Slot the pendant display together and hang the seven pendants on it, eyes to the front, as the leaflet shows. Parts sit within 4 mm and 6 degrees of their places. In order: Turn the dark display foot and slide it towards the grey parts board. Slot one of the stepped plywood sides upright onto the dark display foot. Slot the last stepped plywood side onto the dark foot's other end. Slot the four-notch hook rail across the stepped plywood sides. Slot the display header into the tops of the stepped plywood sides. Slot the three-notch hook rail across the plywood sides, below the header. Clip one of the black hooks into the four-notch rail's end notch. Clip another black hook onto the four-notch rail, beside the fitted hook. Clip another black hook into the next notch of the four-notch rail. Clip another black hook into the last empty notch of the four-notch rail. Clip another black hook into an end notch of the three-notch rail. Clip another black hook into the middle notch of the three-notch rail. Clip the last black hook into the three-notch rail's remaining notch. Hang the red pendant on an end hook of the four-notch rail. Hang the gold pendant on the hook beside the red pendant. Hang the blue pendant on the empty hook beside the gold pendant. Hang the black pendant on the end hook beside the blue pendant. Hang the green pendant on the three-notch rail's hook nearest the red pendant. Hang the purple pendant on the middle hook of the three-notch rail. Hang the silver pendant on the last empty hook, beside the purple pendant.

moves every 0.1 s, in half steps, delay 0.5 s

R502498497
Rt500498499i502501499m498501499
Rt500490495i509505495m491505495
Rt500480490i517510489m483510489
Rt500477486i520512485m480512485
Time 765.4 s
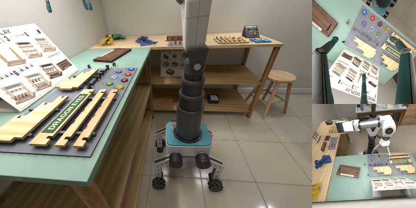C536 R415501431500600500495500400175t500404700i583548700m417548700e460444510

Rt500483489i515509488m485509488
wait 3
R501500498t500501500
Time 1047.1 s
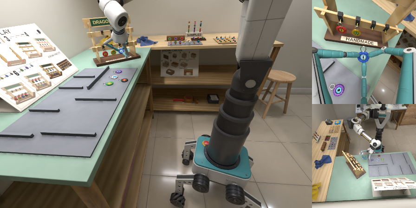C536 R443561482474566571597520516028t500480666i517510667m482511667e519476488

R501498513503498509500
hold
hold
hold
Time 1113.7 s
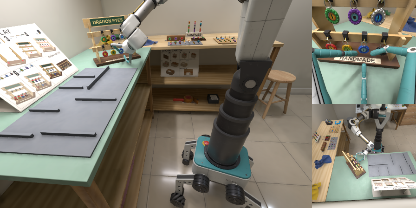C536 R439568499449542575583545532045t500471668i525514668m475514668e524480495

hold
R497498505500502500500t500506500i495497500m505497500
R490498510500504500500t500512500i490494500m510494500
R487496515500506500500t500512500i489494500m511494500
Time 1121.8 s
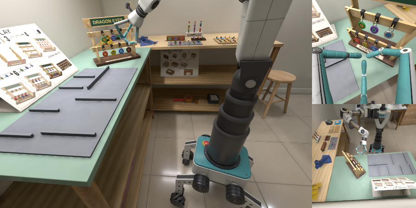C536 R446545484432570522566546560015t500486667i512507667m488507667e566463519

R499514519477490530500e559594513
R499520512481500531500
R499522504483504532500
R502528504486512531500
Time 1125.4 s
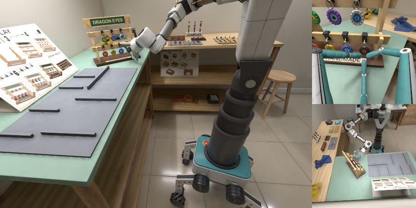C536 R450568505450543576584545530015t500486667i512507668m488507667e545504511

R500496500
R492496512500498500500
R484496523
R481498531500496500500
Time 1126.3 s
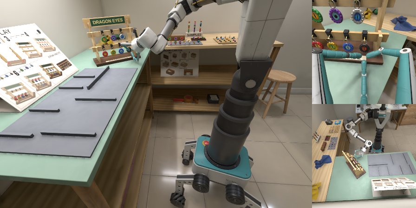C536 R450568505450543575584545530015t500486667i512507668m488507667e545503512

R497498505
R500498500
R507500490
R514498480
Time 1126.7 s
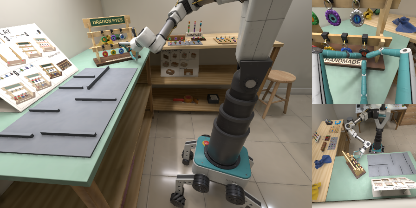C536 R448568509449543575584545531015t500486667i512507668m488507667e546503512

R519498472e498498499
R523496467
R523496467
R520498467
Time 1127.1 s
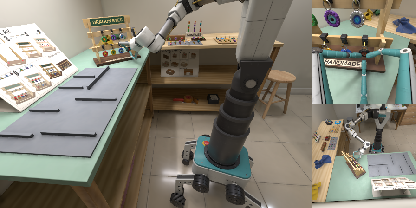C536 R447568510449542575584545531015t500486667i511507667m488507667e546503512

R516498477
hold
hold
hold
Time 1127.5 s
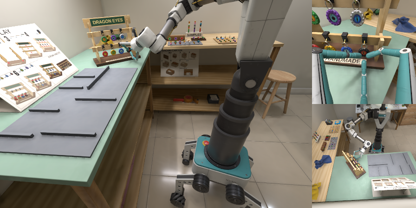C536 R450568506449543575584545531015t500486667i512507667m488507667e546503512

hold
hold
hold
R508490484
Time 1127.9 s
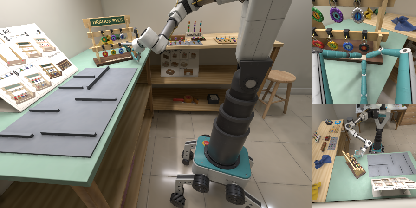C536 R452568503449543575584545531015t500486667i512507667m488507667e545503512

R517482471t500497500i503502500m497502500
R520470456t500491500i508504500m493504500
R518460449t500487500i512507500m488507500
R500450447t500484509i514508509m486508509
R484442448t500488516i512507516m488507516
R470438448t500492513
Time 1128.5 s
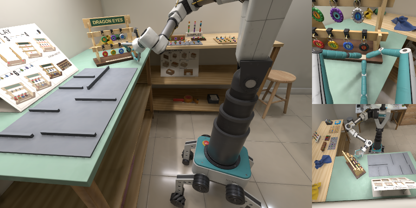C536 R453567502449543575584545531016t500485667i512507668m487507667e545503512

R464434449
R461434451
R461434451
R461434451
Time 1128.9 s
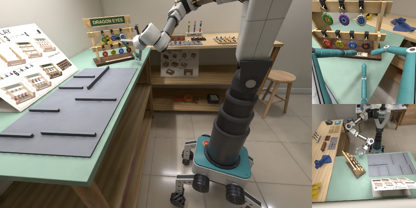C536 R454561494449543575584545531055t500466677i529517677m471517677e542502510

R462436452
R466444457
R473454465
R484470477
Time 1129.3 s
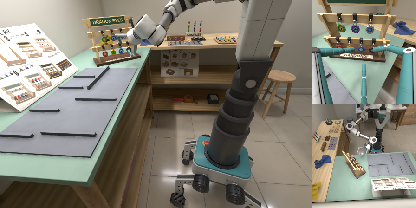C536 R448551487449543575584545531060t500463683i531518683m469518683e535498505

hold
R499490494
hold
hold
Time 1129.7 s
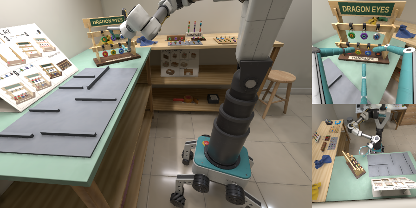C536 R442542480449543575584545531060t500463683i531518683m469518683e529495500

hold
hold
hold
hold
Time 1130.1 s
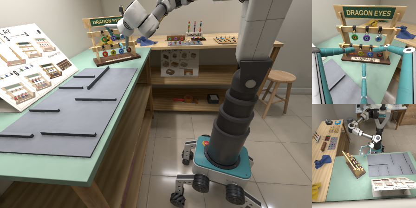C536 R441540479449543575584545531060t500463683i531518683m469518683e528494499

hold
hold
hold
hold
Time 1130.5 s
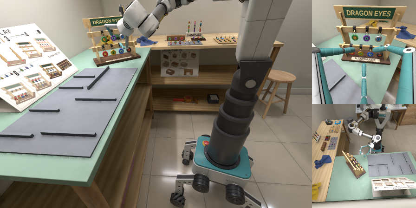C536 R441540479449543575584545531060t500463683i531518683m469518683e528494499

hold
hold
hold
hold
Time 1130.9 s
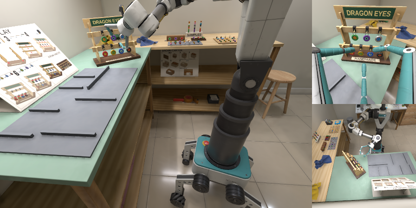C536 R441540479449543575584545531060t500463683i531518683m469518683e528494499

done
